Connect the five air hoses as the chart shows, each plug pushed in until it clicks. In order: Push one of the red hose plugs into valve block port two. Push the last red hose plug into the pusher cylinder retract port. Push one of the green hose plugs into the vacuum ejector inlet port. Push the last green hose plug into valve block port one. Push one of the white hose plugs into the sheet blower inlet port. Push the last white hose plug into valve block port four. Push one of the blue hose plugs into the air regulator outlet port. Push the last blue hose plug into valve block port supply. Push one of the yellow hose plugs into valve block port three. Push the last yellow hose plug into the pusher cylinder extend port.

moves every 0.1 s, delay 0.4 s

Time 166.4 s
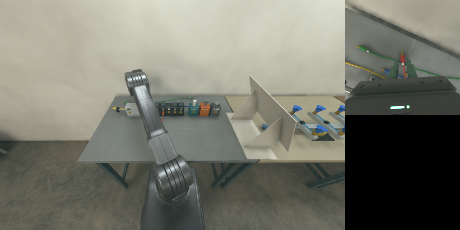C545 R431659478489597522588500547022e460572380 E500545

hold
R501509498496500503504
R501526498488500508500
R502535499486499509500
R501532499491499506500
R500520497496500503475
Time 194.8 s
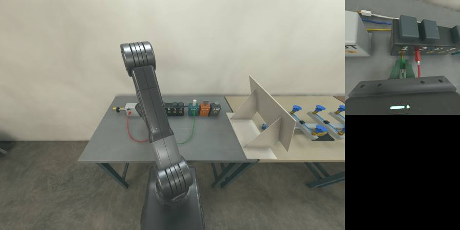C544 R472666420526579555595469500014e474535357 E500545

R500499512
hold
hold
R500499502
R500499498
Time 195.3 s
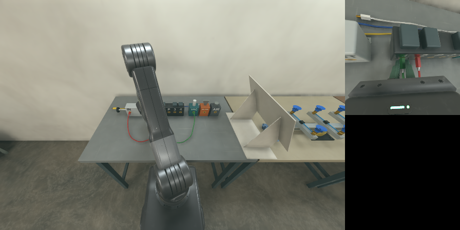C544 R472665425526580554595469500014e474537359 E500545

R500499497
R500499497
hold
hold
R500499497500500500515
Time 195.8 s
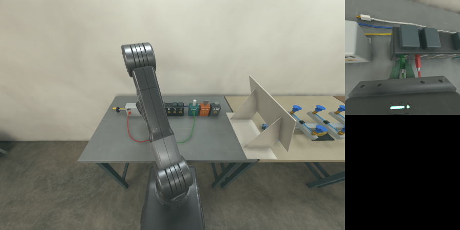C544 R472665424526580555595469500014e474536358 E500545

R500499497500500500512
hold
hold
hold
hold
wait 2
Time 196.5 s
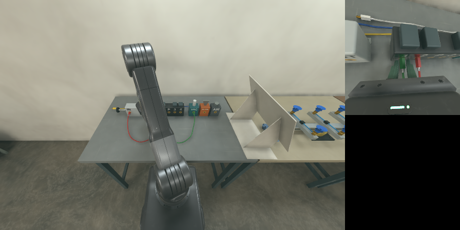C544 R472665424526579555595469500026e474536358 E500545

R498487493
R497474488500501501500
R501462489499506502500
R509459495498512502500
R527463505497517503500
R545470514496521504509
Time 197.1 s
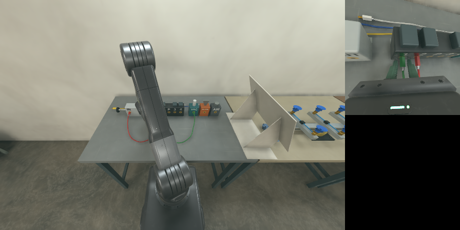C544 R471662422526579555595469500026e474535356 E500545

R556475521497522505500
R557478522497522505500
R558480522498523505500
R558481522498523505500
R559484523499522505500
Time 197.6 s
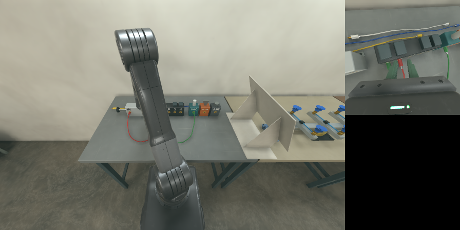C544 R484644425534584543593474475026e478525344 E500545

R560488523499522505500
R560494523499522505500
R559501523500522506500
R558510523501522506500
R556516522501522505500
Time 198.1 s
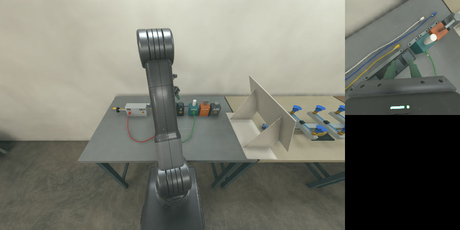C544 R514635437539589525579482441035e490525349 E500545

R554521522502522505500
R552524522502522505500
R550525520502521505500
R547523519503519504500
R542520517503517503500
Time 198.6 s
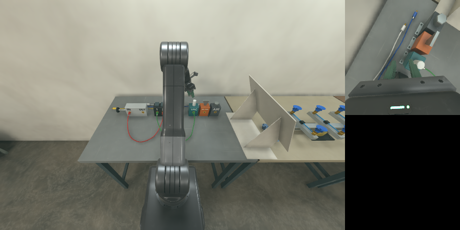C544 R545639449535593509551489414035e504536364 E500545

R537519516503515503500
R531517514503513503500
R526515511502512502500
R520514508502510501500
R514513506502508501500
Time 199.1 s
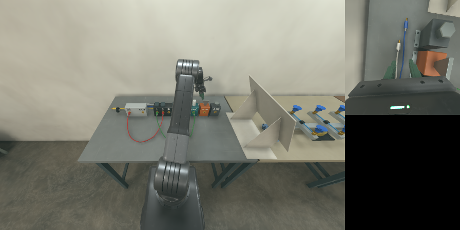C545 R569652459529596501518496402035e519556379 E500545

R507508503
R502502500501501500500
R499499499
hold
hold
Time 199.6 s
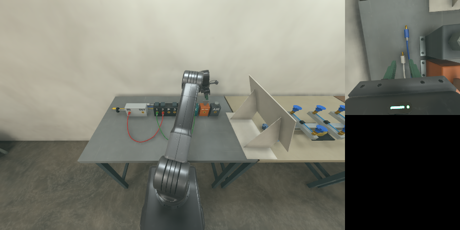C545 R581660465526597499499500400035e528572386 E500545

hold
R498498499
R497498498
hold
R499499499
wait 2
